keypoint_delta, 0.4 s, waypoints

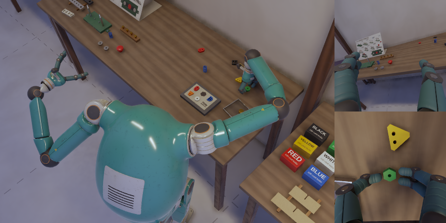R 270 1439 1095, 0 100 -1, 74 1 68, 32, tips 0 -25 130, 12 24 131, -12 23 131. L -577 1224 1144, 63 7 77, 71 36 -61, 126, tips 0 75 145, 12 -74 147, -12 -74 147. Base. Camera 1445, -8 82 56, 100 10 0

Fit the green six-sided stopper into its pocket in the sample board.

R500501500508499508492499492t500506500i500494500m500495500 B500500500
